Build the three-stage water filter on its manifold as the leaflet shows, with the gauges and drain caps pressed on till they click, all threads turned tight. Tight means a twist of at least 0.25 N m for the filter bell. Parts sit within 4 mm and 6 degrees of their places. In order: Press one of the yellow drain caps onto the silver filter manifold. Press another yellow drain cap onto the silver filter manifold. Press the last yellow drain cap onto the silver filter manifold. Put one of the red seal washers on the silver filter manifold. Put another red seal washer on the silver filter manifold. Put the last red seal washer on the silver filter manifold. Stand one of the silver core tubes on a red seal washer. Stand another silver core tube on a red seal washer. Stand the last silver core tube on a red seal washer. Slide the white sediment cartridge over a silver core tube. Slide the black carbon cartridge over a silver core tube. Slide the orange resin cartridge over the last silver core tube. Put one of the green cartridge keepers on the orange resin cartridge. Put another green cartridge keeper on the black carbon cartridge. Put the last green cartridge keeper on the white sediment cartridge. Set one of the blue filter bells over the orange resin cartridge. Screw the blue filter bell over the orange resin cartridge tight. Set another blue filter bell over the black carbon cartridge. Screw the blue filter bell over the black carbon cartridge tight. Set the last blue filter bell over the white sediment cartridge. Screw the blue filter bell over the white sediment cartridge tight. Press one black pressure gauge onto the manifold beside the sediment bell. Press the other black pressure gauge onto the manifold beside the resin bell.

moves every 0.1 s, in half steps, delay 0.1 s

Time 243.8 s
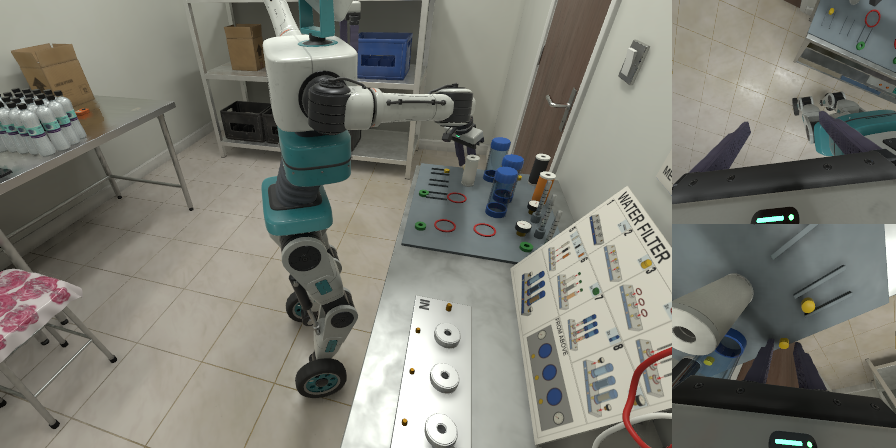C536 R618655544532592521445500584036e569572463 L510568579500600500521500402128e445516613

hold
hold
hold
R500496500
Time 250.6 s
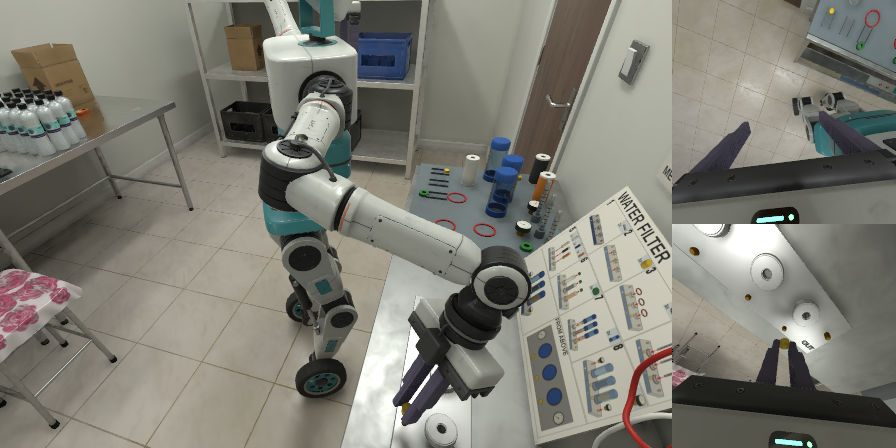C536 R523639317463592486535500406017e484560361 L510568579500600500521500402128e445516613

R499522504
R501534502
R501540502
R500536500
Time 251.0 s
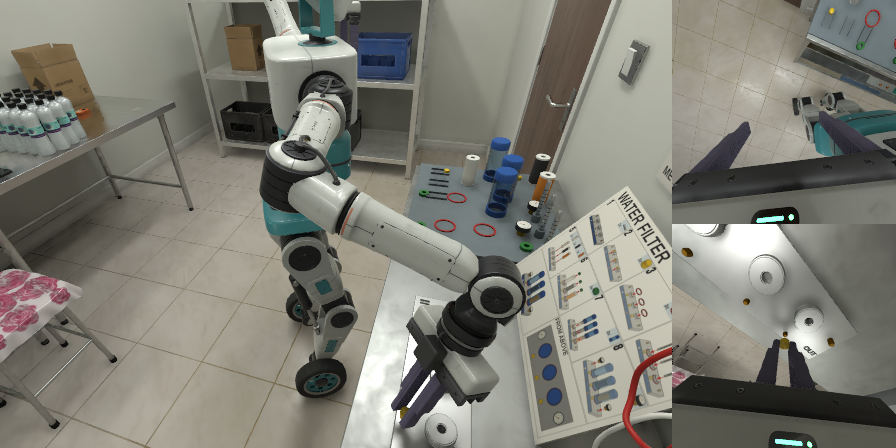C536 R523645318463592487535500406017e484561361 L510568579500600500521500402128e445516613

R500528500
R500522500e503508497
R500520500e502508499
Re502504499
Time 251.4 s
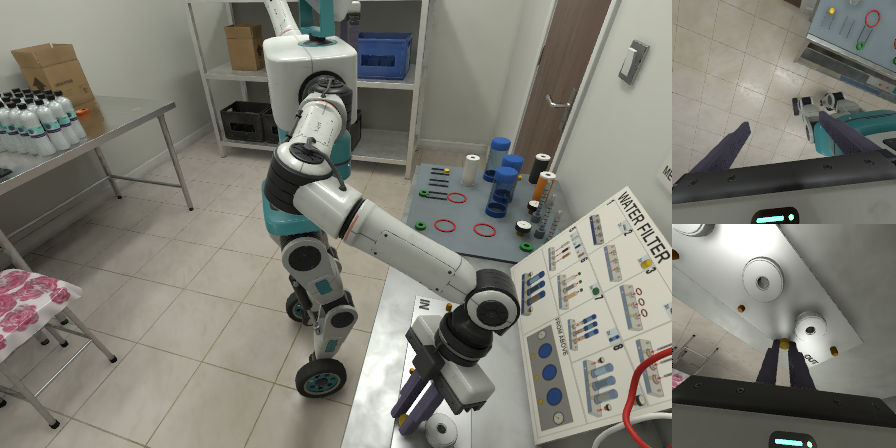C536 R523650318463592486535500406017e486562361 L510568579500600500521500402128e445516613

hold
hold
R500506500
R498496499
R498494499
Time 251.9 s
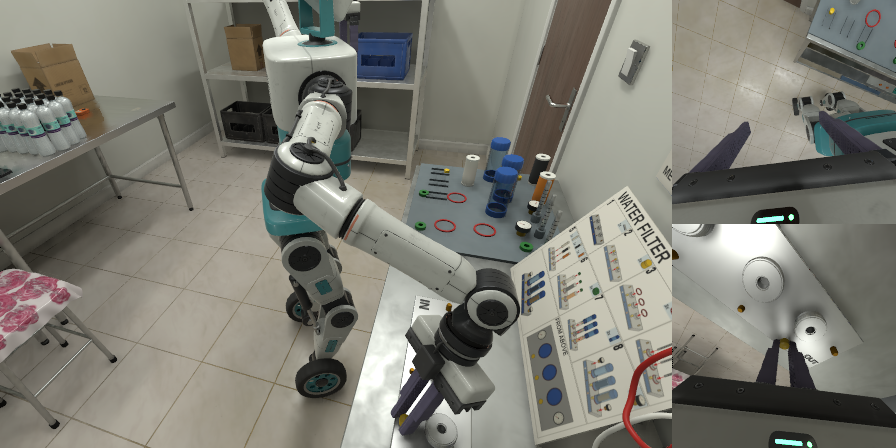C536 R523650318463592486535500406017e486562361 L510568579500600500521500402128e445516613

hold
hold
R500492500499500502513
hold
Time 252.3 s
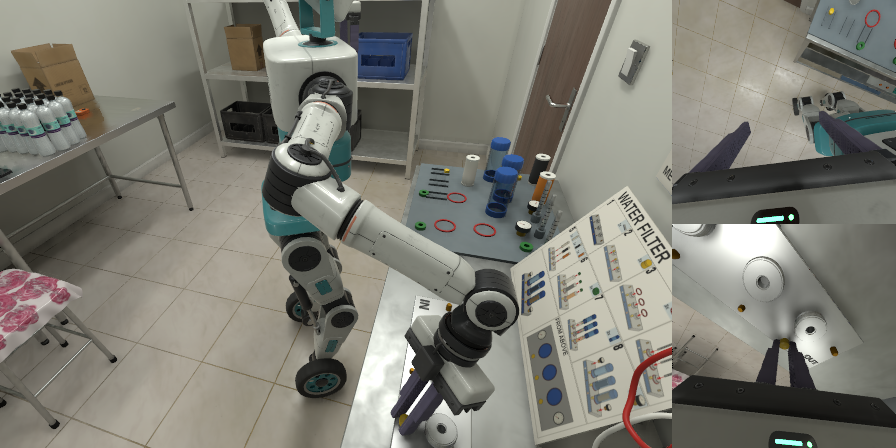C536 R523650318464592487535500406017e486562361 L510568579500600500521500402128e445516613

hold
hold
hold
hold
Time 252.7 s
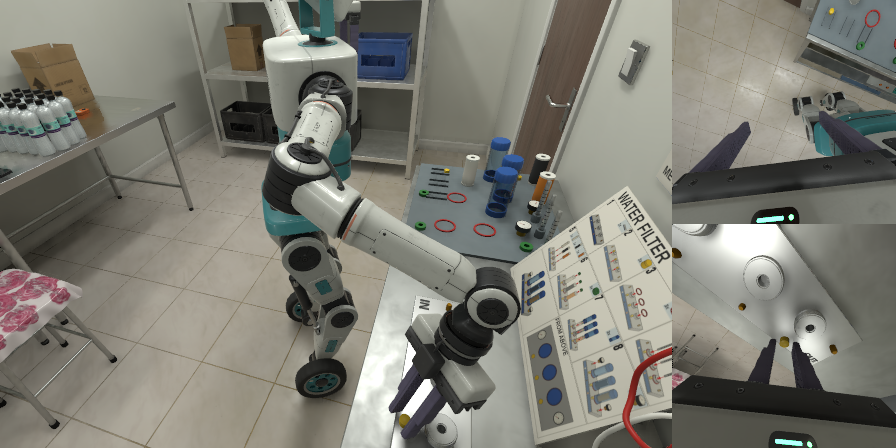C536 R523648317463592486535500406030e486562361 L510568579500600500521500402128e445516613

R501492502
R503470505
R510450524501504498506
R522442552501512496500e485500502
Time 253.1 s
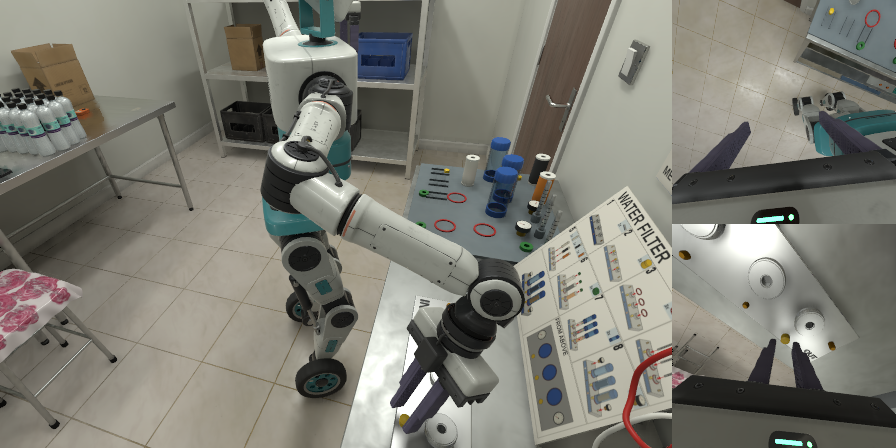C536 R524642320464592487534500406030e484560361 L510568579500600500521500402128e445516613

R533444577502520494500e484506504
R538450589502528492500e498496501
R539456593502532492500e504474501
R542460596502534492500e508466500
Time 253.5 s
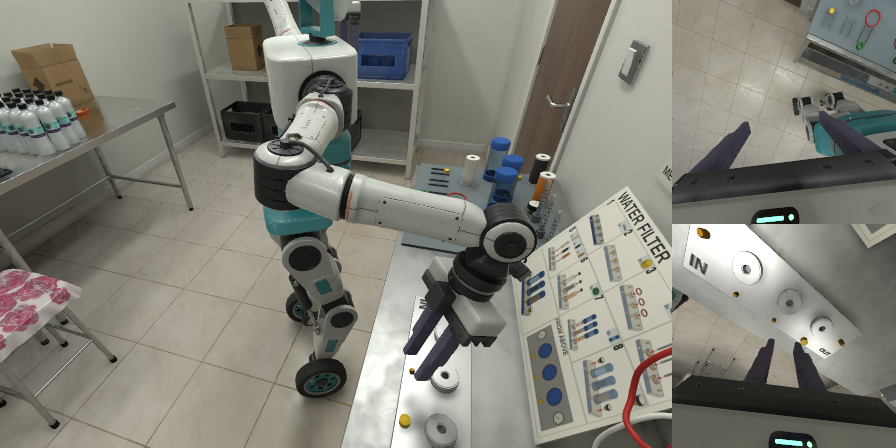C536 R531632335467594493519499402036e482560362 L510568579500600500521500402128e445516613

R544462599503534490500e513474500
R546464597503536489500e508480500
R544464597503536490500e513482500
R545464599503534490500e515492498
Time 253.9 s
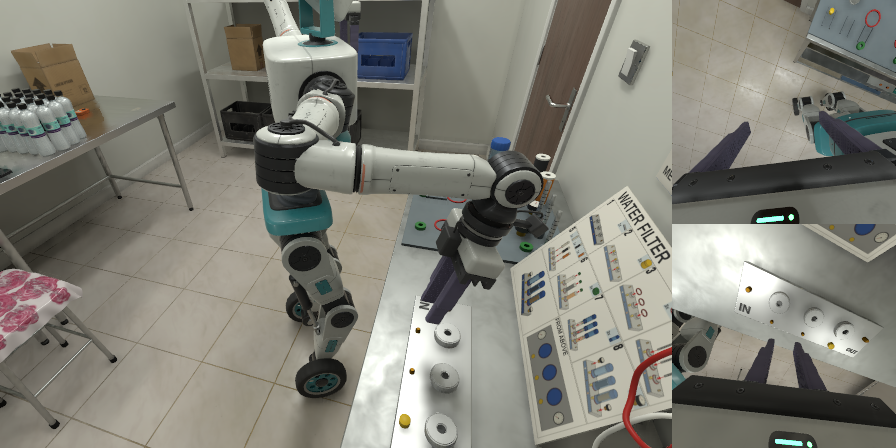C536 R540624356473596501493499400036e483554362 L510568579500600500521500402128e445516613

R543466594500530492500
R538468582500526492500
R530474567502520494500
R521482548501512498500
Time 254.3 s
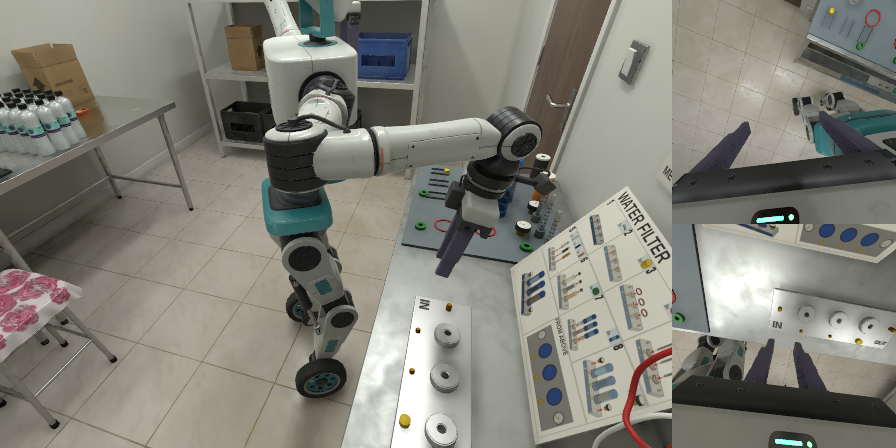C536 R549616376481598505471499404036e488554361 L510568579500600500521500402128e445516613

R514490529502506499500
hold
R501500502
hold
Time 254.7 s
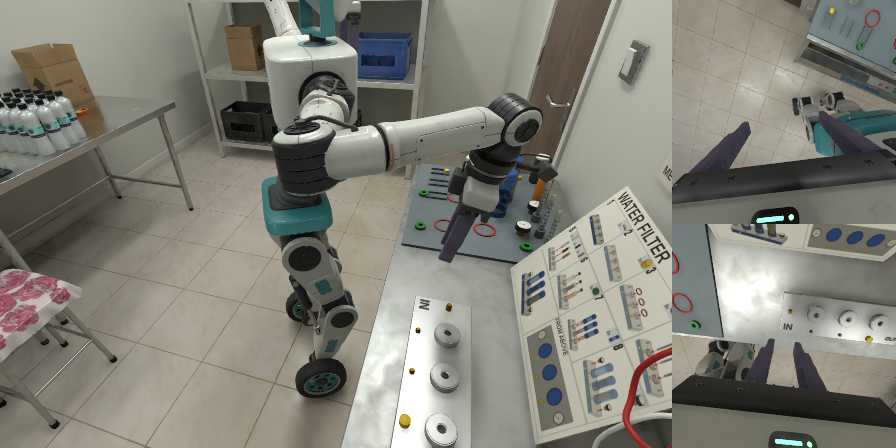C536 R551614380481598507468500405036e490554361 L510568579500600500521500402128e445516613

hold
B500500503
B500500510
B500500521
B500500533
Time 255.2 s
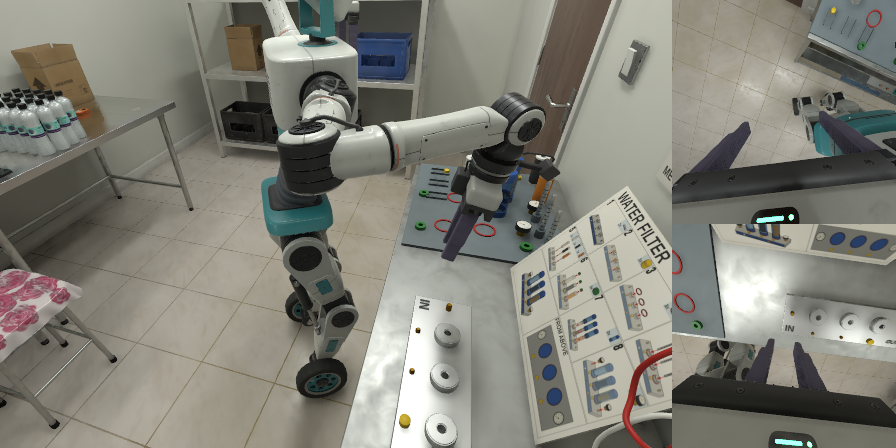C536 R553614382481598507470501405036e492554361 L508568580500600500523500403128e443516613

R502500501 B500500543
L498500501 B500500552
R501500502 B500500560
B500500567
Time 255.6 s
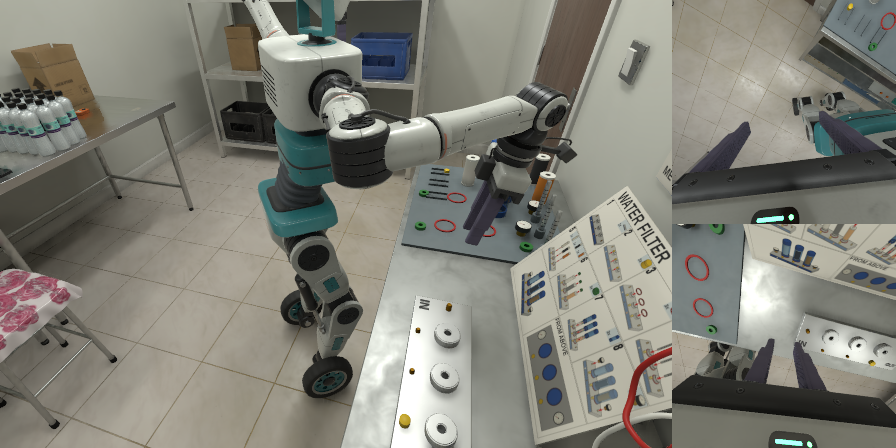C536 R571614397480598503486501401036e515554367 L493568585500600500539500408128e423517606

B500500572
B500500575
R500500500498498499500 B500500577
B500500577
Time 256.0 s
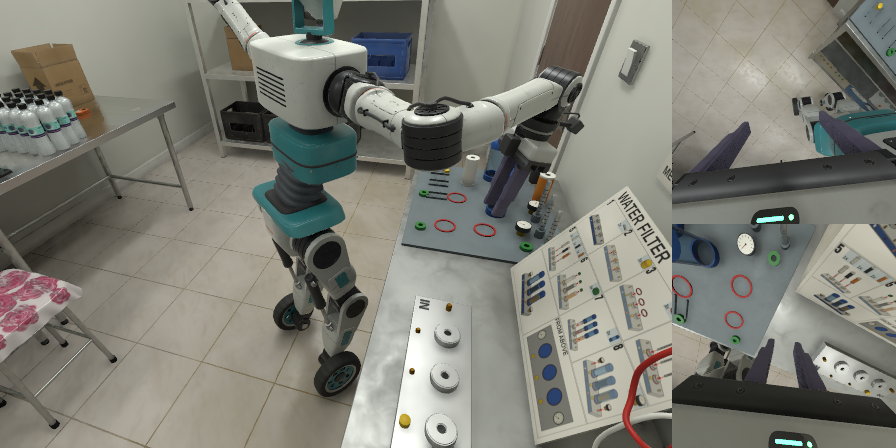C536 R590614422480598498510500400036e543554380 L472568587500600500559500419128e399517592

R500500500500500500500 B500500576
B500500572
B500500567
B500500561
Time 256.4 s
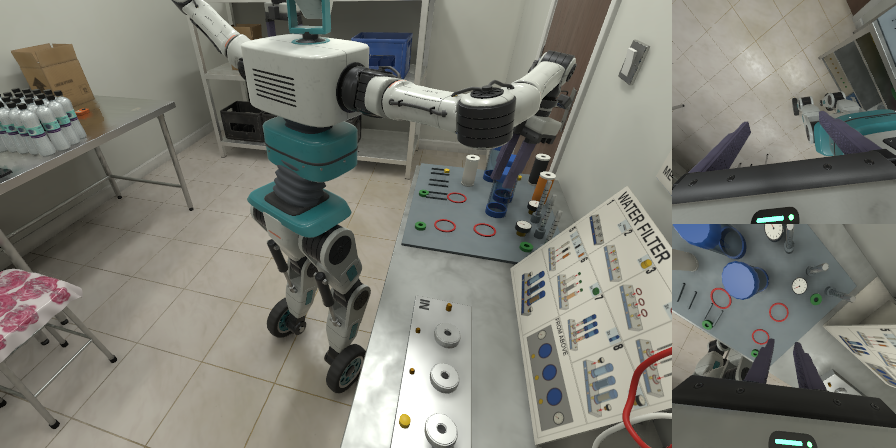C536 R602614447481598494529500404036e562554394 L454568586500600500574500432128e383517578

B500500554
B500500545
R501500498 B500500534
B500500523
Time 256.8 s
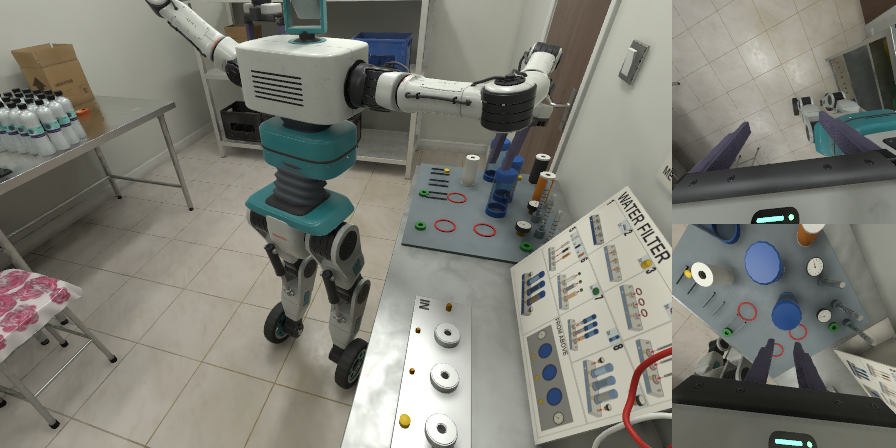C536 R608614468482598491544500410036e577554411 L440568582500600500583500445128e370517562

R501500498 L502500501 B500500512
R499500498
hold
hold
